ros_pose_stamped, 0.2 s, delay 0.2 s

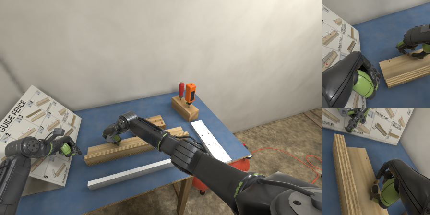R 648 -42 818, 1 4 -100, 80 59 3, 7, tips 17 32 107, 18 64 108, 6 44 65, -10 42 57, -22 41 52. L 618 107 869, -17 -41 -90, -98 13 13, 0, tips 21 -44 80, 17 -47 124, 6 -44 75, -10 -40 66, -22 -38 59. Base. Camera 102 -38 1448, 69 -36 -63, -45 -89 0
right_pose: {position: {x: 0.6484, y: -0.0424, z: 0.8179}, orientation: {x: -0.450, y: -0.893, z: -0.021, w: 0.005}}
right_gripper: {position: 0.0074}
right_thumb: {thumb_x: 0.0174, thumb_y: 0.0315, thumb_z: 0.1067}
right_index: {index_x: 0.0182, index_y: 0.0637, index_z: 0.1078}
right_middle: {middle_x: 0.0063, middle_y: 0.0441, middle_z: 0.0647}
right_ring: {ring_x: -0.0097, ring_y: 0.0422, ring_z: 0.0574}
right_little: {little_x: -0.0218, little_y: 0.0413, little_z: 0.0523}
left_pose: {position: {x: 0.6185, y: 0.1066, z: 0.8688}, orientation: {x: 0.654, y: -0.721, z: 0.096, w: 0.208}}
left_gripper: {position: 0.0000}
left_thumb: {thumb_x: 0.0213, thumb_y: -0.0443, thumb_z: 0.0803}
left_index: {index_x: 0.0174, index_y: -0.0468, index_z: 0.1242}
left_middle: {middle_x: 0.0061, middle_y: -0.0436, middle_z: 0.0747}
left_ring: {ring_x: -0.0098, ring_y: -0.0402, ring_z: 0.0664}
left_little: {little_x: -0.0223, little_y: -0.0385, little_z: 0.0594}
base: {forward: 0.0000, left: 0.0000, turn_left: 0.000}

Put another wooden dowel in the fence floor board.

right_pose: {position: {x: 0.6489, y: -0.0423, z: 0.8305}, orientation: {x: -0.450, y: -0.893, z: -0.022, w: 0.005}}
right_gripper: {position: 0.0087}
right_thumb: {thumb_x: 0.0178, thumb_y: 0.0305, thumb_z: 0.1065}
right_index: {index_x: 0.0175, index_y: 0.0646, index_z: 0.1077}
right_middle: {middle_x: 0.0063, middle_y: 0.0440, middle_z: 0.0727}
right_ring: {ring_x: -0.0097, ring_y: 0.0407, ring_z: 0.0640}
right_little: {little_x: -0.0215, little_y: 0.0399, little_z: 0.0578}
left_pose: {position: {x: 0.6187, y: 0.1064, z: 0.8686}, orientation: {x: 0.655, y: -0.721, z: 0.095, w: 0.207}}
left_thumb: {thumb_x: 0.0217, thumb_y: -0.0444, thumb_z: 0.0800}
left_index: {index_x: 0.0176, index_y: -0.0479, index_z: 0.1250}
left_middle: {middle_x: 0.0061, middle_y: -0.0430, middle_z: 0.0749}
left_ring: {ring_x: -0.0099, ring_y: -0.0403, ring_z: 0.0667}
left_little: {little_x: -0.0218, little_y: -0.0384, little_z: 0.0601}
base: {forward: 0.0001, left: 0.0000, turn_left: 0.000}
